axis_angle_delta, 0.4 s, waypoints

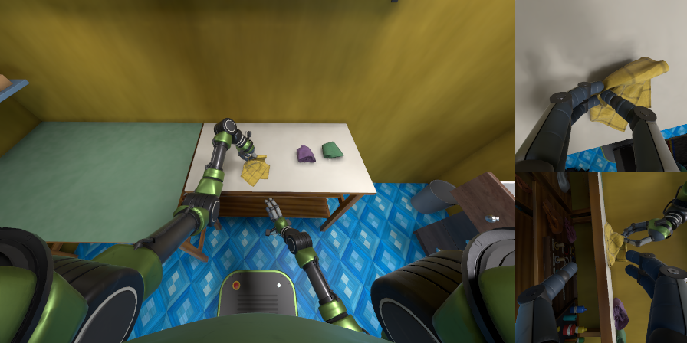R 457 -53 -3, 88 48 -6, 7 0 100, 69, tips 0 -44 146, 12 43 147, -12 43 146. L 695 47 80, 22 -10 -97, -36 -93 1, 0, tips 0 8 145, 12 -5 147, -12 -7 146. Base. Head 0 54. Camera 106 -1 778, 58 0 -81, 0 -100 0

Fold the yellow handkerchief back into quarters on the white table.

right position: 0.0 0.0 0.0; gripper: 7.0; thumb: 0.0 0.0 0.0; index: 0.0 0.0 0.0; middle: 0.0 0.0 0.0
left position: -2.3 -1.2 1.5; rotation: 0.11 0.01 0.99 3.5; thumb: 0.0 -1.0 -0.5; index: 0.0 0.9 -0.4; middle: 0.0 0.8 -0.4
base: 0.0 0.0 0.0
